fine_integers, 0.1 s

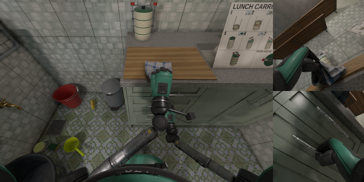R 489 -198 643, 85 0 -53, 53 0 85, 0, tips 16 45 120, 21 55 123, 4 56 122, -12 60 122, -28 62 109. L 468 -118 994, 94 -12 -33, -33 1 -94, 0, tips 15 -41 126, 16 -55 127, 6 -45 63, -10 -42 56, -22 -42 51. Base. Head 0 45. Camera 134 0 1288, 61 0 -79, 0 -100 0
48933,-19759,64342,16156,16080,8892,0,1643,4522,11992,2092,5471,12290,414,5637,12249,-1228,6032,12187,-2764,6245,10940,46760,-11837,99386,-14015,15419,-11237,0,1473,-4091,12584,1594,-5531,12659,619,-4481,6269,-1038,-4250,5605,-2200,-4190,5090,0,0,0,0,7856

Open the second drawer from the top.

48938,-19729,64478,16148,16058,8917,574,1543,4022,12192,2092,5671,12390,415,5941,12508,-1228,5632,12187,-2751,6229,10928,46734,-11834,99409,-14012,15416,-11238,0,1733,-6517,11653,2103,-2983,11547,619,-4481,6257,-1050,-4206,5618,-2140,-4149,5128,0,-6,0,-4,7856
